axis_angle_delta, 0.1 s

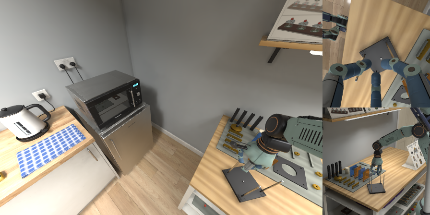R 440 182 216, 0 0 -100, 100 -2 0, 20, tips 0 -18 147, 16 9 146, -16 9 146. Base. Head 49 39. Camera 26 273 716, 51 58 -64, 75 -66 0

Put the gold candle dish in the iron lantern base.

position: 0.0 0.1 0.0; rotation: -0.88 -0.47 0.05 0.1; gripper: 2.0; thumb: 0.0 0.0 0.0; index: 0.1 0.1 0.0; middle: 0.0 0.0 0.0
base: -3.0 2.5 -5.2
head: -0.1 0.0
